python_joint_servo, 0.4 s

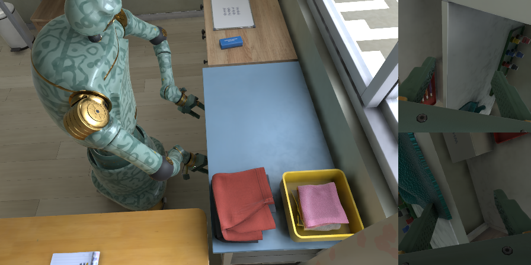R joints 52 14 -117 64 6 -80 64, 480 -140 462, 78 -14 -61, -61 8 -79, 72. L joints 47 40 -98 105 -6 -70 28, 444 136 569, 73 -17 -66, 65 -13 75, 72. Torso joints 194. Base. Camera 466 -726 1695, -3 55 -83, 100 -4 -6
right.servo_j([0.908, 0.237, -2.039, 1.124, 0.100, -1.398, 1.121])
right.gripper.move(0.072)
left.servo_j([0.826, 0.693, -1.707, 1.836, -0.103, -1.223, 0.482])
left.gripper.move(0.072)
torso.move(0.194)
base.move(0.000, 0.000, 0.000)

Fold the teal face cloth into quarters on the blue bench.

right.servo_j([0.869, 0.149, -2.001, 1.066, 0.118, -1.430, 1.090])
